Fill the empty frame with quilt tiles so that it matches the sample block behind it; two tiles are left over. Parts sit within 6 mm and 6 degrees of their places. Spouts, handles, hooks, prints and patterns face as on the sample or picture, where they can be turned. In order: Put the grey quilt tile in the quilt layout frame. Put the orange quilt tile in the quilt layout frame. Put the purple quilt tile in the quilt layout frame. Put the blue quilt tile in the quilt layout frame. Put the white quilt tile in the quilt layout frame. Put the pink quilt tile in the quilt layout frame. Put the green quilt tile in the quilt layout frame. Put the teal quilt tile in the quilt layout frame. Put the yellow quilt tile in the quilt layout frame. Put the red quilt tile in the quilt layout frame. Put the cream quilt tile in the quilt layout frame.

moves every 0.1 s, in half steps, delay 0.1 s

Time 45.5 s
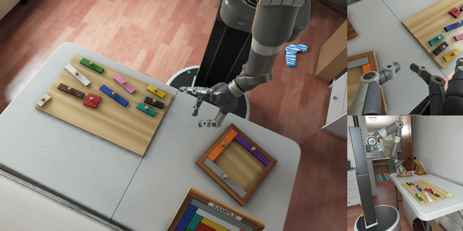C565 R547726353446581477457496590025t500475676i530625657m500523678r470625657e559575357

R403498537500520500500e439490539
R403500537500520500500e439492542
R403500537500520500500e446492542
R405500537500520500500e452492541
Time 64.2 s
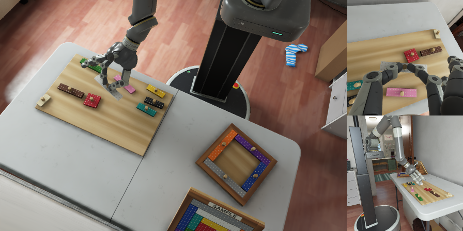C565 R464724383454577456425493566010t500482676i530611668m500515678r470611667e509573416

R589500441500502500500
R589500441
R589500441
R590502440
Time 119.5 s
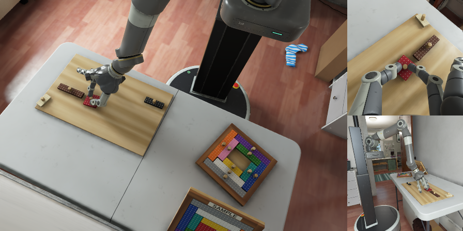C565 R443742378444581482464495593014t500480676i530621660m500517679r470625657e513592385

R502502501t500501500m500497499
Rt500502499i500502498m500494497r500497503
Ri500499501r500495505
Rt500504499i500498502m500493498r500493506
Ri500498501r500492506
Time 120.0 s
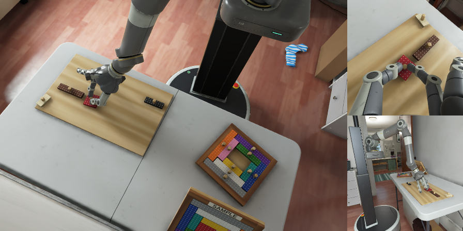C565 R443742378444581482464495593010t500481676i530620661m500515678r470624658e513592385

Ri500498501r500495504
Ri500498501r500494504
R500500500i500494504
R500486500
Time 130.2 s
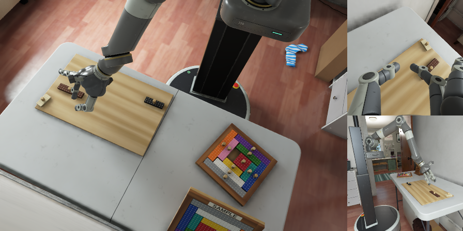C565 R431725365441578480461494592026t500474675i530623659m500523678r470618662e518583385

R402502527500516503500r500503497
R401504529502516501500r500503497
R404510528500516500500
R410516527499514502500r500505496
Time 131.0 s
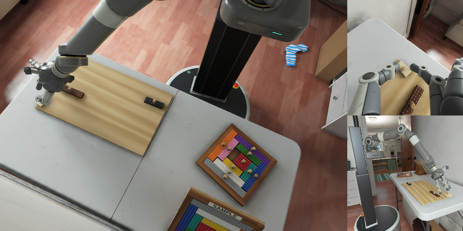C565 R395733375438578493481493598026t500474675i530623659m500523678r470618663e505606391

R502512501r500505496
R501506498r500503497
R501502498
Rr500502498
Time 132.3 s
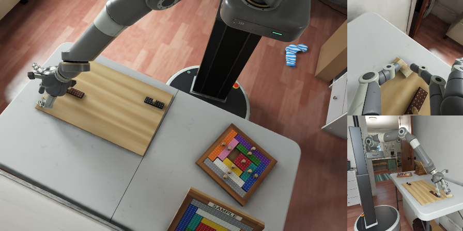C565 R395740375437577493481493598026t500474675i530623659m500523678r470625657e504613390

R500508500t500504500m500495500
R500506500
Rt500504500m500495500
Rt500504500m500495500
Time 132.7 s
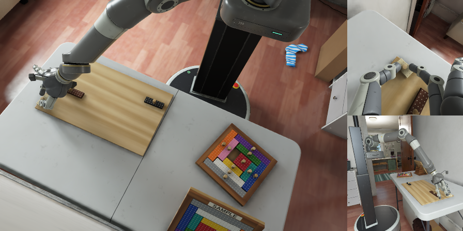C565 R395742375437577493481493598019t500477675i530622660m500519678r470625657e504615390

Rt500504500m500495500
Rt500504500m500495500
Rt500504500m500499500
Rt500501499i500502498m500496498r500499501
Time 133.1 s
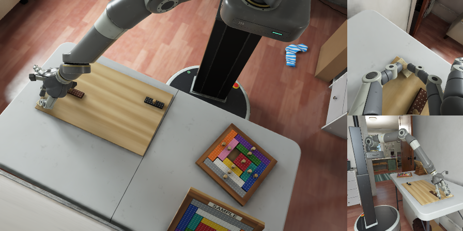C565 R395742375437577493481493598011t500481676i530622660m500515678r470625657e504615390

R500502500t500501499i500499500m500495498r500494505
Rt500503499i500498502m500493498r500493506
Ri500498502m500494498r500492506
Rr500493505
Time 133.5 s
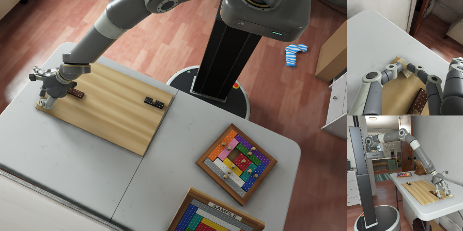C565 R395742375437577493481493598010t500481675i530618663m500514678r470620661e504615390

R501498498i500499500r500494504
R501484498r500495503
R503464500501500498500i500499501
R516442495507500498500i500494504r500498502
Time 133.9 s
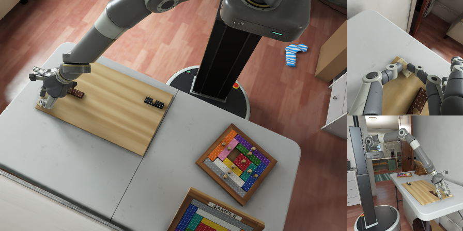C565 R396742375437577493481493598010t500481676i530617664m500514678r470613666e504614390

R537432487515500496500
R564438478516502495500i500498501
R586454475515502496500i500499501
R598474476512502497500
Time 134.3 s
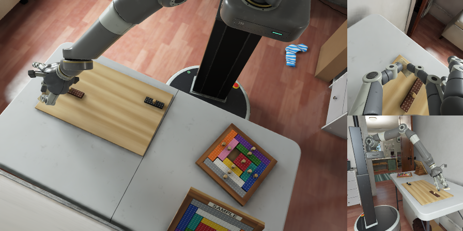C565 R404728372439579499481486597010t500481676i530611667m500514678r470611668e513601380

R603488472510504497500
R604496471
R604500471504504501500i500500499
R603502472
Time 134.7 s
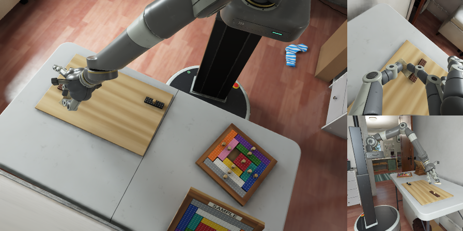C565 R426724367440580505482480596010t500481676i530611668m500514678r470611668e531593364

R603502472i500500499
R603500472500502500500e592492454
R605500473498504499500e595496456
R603500472497504500500e595496463
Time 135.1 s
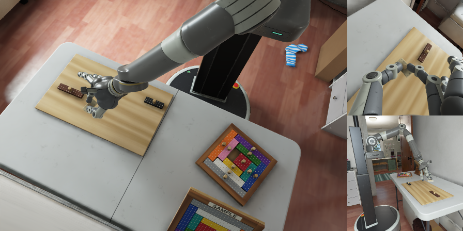C565 R449724360440580506483480596010t500481676i530610667m500514678r470611668e550590353

R603500472
R602502474499502502500
R603502472497504500500
R603502472497504500500
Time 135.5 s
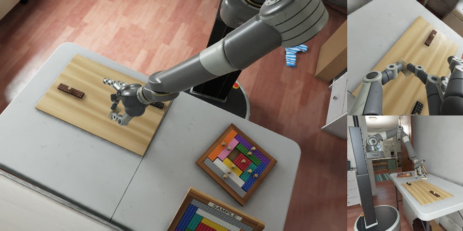C565 R473724354439579506485482597010t500481676i530610667m500514678r470611668e572589346

R603500472496502502500
R603500472496502502500
R602500474497502500500
R602500474497502500500
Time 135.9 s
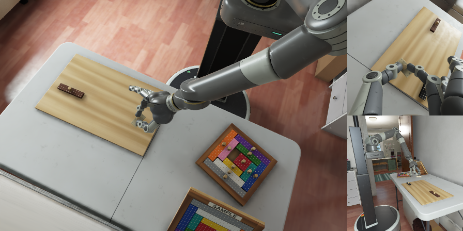C565 R496724348439579504488485598010t500481676i530610667m500514678r470611668e596590344

R602502471497504500500
R603502472497504500500
R603500472496502502500
R603500472496502502500e619526548
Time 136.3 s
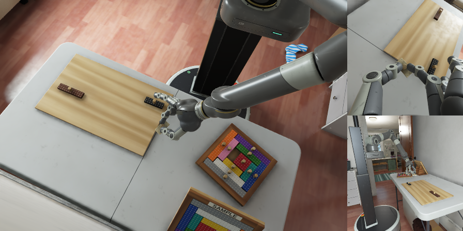C565 R519724342438579504490487599010t500481676i530610667m500514678r470611668e623593348

R602500474
R600500473497502500500
R602502471497502500500
R603500472497502500500
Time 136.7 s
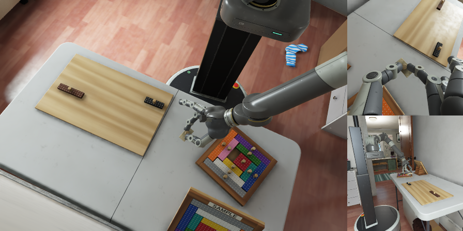C565 R542724336438578503492490599010t500481676i530610667m500514678r470611668e648599361

R603500472499502502500
R600502473499502502500e572544571
R600504473e558542566
R600510473498502499500i500500501m500496499e553548567
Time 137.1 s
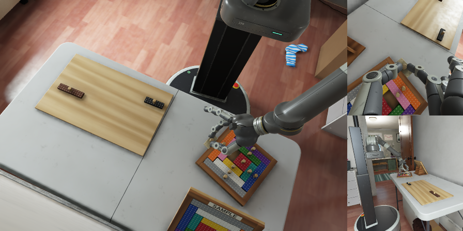C565 R565724330437578502494492599010t500481676i530610667m500514678r470611668e667608377

R598516473e543556559
R577526477e527556540
R551534485500500500500e518560529
R523532492
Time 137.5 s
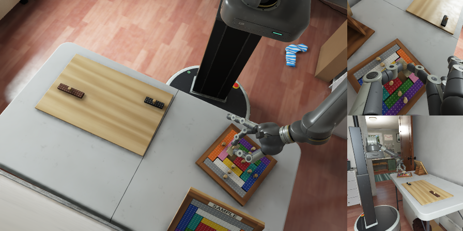C565 R586728324437578502495493600010t500481676i530611668m500514678r470611668e676619390

R504524498
R497516500
hold
R500502500
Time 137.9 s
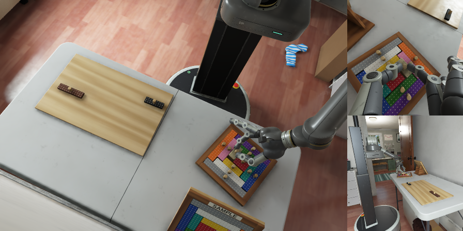C565 R589733323437577502495493600010t500481676i530611668m500514678r470611668e677626392

hold
hold
hold
R502506501
R504514501500502500500
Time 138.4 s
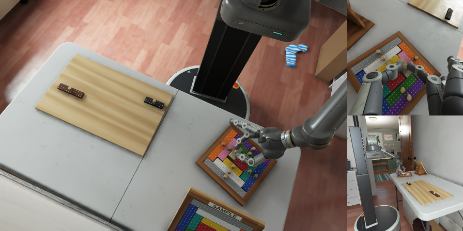C565 R589734323437578502495493600010t500481676i530611668m500514678r470611668e677626391

R503520500
R500522500
R499520502
R500518500
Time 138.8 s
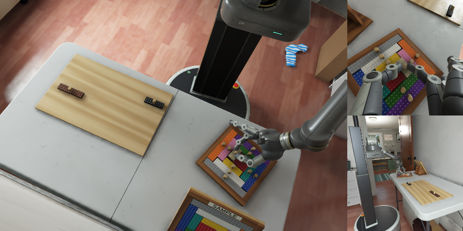C565 R590738323437578503496493600010t500481676i530611668m500514678r470611668e677629391

R500514500
R500510500
hold
R500502500
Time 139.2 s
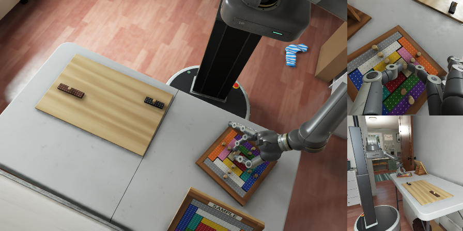C565 R590741323437578503496493600010t500481676i530611668m500514678r470611668e676632391

hold
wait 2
R500502500t500502499m500498499
Rt500500501m500499500
Rt500498500m500502500
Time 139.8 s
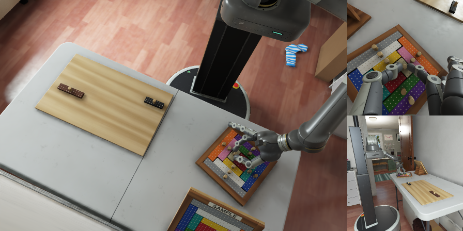C565 R590742323437578503496493600010t500481676i530611668m500514678r470611668e676632390

Rt500497500m500503500
R500498500t500496500m500504500
R499492502t500494500i500504497m500508500r500504497
R499472502t500496500i500509493m500506500r500509493
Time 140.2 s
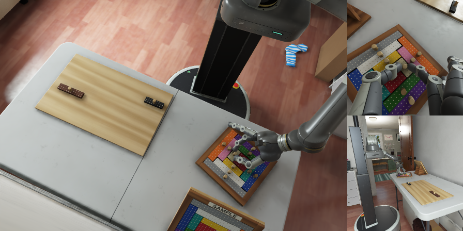C565 R590742323437578503496493600015t500479676i530611668m500517679r470611668e676632390

R500456500i500511492r500511492
R500468500i500509493r500509493e501464498
Ri500506495r500506495e495468486
hold
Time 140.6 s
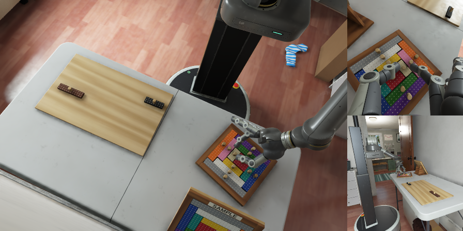C565 R590735323437578503495493600025t500475676i530621660m500523679r470621660e677626391

R499480504t500493500i500502498m500507500r500502498
R500442513t500484500m500516500e512472527
R502420531t500483500m500516500e518454543
R501424553m500511499
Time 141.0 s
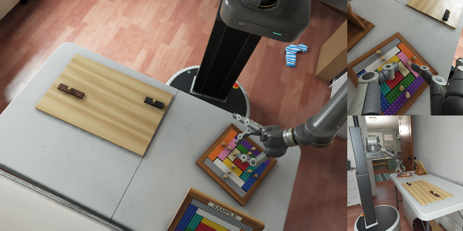C565 R590729324437578503495493600037t500469676i530624657m500529679r470624657e678621392

R499438572
R498456586
R501470593m500501500
R501480596
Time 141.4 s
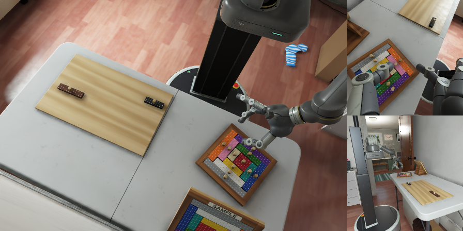C565 R590715339438578502495493600059t500457676i530624657m500540678r470624657e681608406

R499486594
R499488589
R501490576
R501492553e498476536
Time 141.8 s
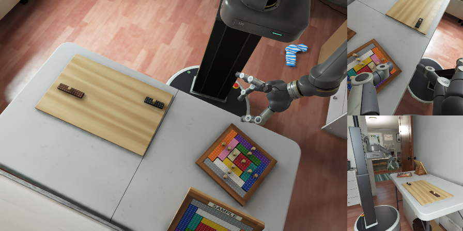C565 R590711360437578502495493600060t500457676i530624657m500540678r470624657e684601422

R500496530e496476512
R500500510e499488502
Re500498497
R500500500
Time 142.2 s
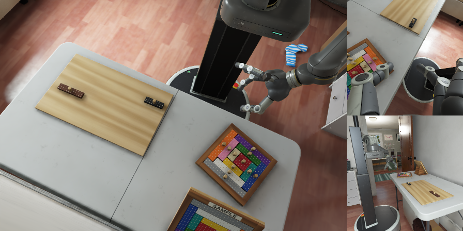C565 R590710368437578502495493600060t500457676i530624657m500540678r470624657e683597428

R500500500500500500500
hold
hold
hold
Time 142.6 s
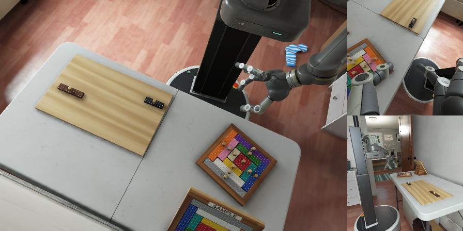C565 R590710368437578503495493600060t500457676i530624657m500540678r470624657e683597428

hold
hold
hold
hold
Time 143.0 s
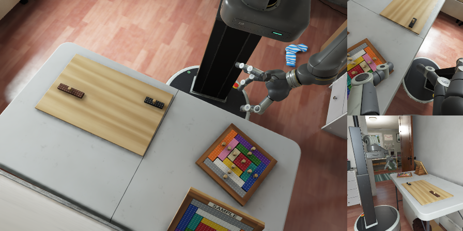C565 R590710368437578503495493600060t500457676i530624657m500540678r470624657e683597428

done
